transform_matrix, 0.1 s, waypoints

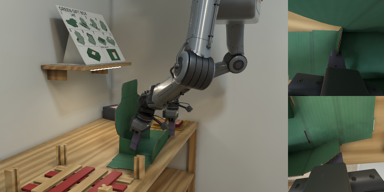R 291 -196 823, 0 1 -100, 14 -99 -1, 0. L 345 125 845, 34 -1 -94, -2 -100 0, 2. Base. Camera -161 1187 1241, 40 -90 -16, -92 -40 1
right matrix: 0.990 0.141 0.001 0.291 0.141 -0.990 0.006 -0.196 0.002 -0.005 -1.000 0.823; gripper: 0.000
left matrix: 0.941 -0.023 0.337 0.345 -0.021 -1.000 -0.011 0.125 0.337 0.003 -0.942 0.845; gripper: 0.002
base: 0.000 0.000 0.000

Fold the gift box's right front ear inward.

right matrix: 0.990 0.138 0.003 0.322 0.138 -0.990 0.002 -0.180 0.004 -0.001 -1.000 0.826
left matrix: 0.947 -0.032 0.321 0.343 -0.029 -0.999 -0.014 0.125 0.321 0.004 -0.947 0.839; gripper: 0.000
